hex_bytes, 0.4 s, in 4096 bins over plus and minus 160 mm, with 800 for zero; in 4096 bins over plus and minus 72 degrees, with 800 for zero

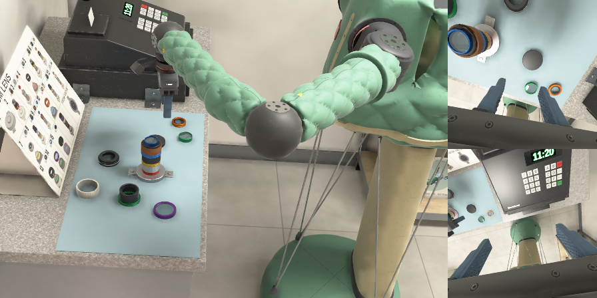R -63 743 1958, 0 100 0, 4 0 100, 110. L -74 1072 1608, 0 100 0, -14 0 99, 56. Camera 1214, 5 60 80, 100 -8 0

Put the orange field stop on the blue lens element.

7F78087FD800800801000691B65A7980A7FE8537D0
